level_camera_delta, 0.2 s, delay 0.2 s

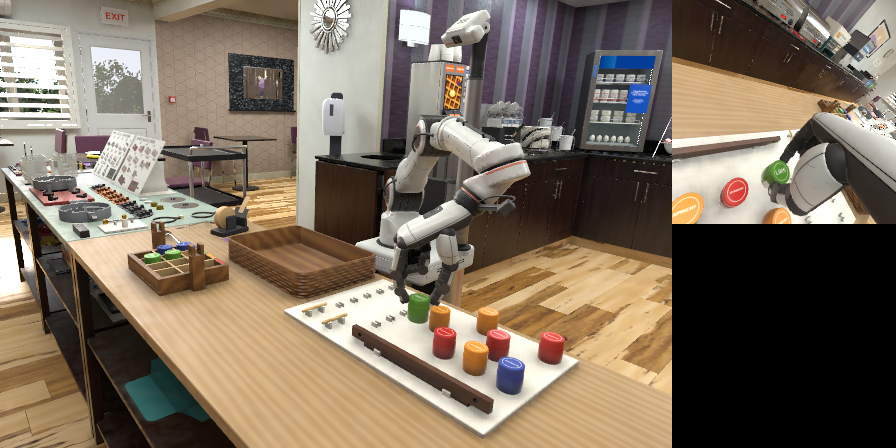R 177 359 839, 0 100 0, -100 0 8, 20, tips 21 37 176, 22 95 178, 9 62 93, -14 58 83, -31 58 75. Base. Camera 1248, 1 25 97, 100 -3 0

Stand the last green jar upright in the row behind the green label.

R500483500500500500486t501512497i501488497m500502497r500502497l500501497 B500500500
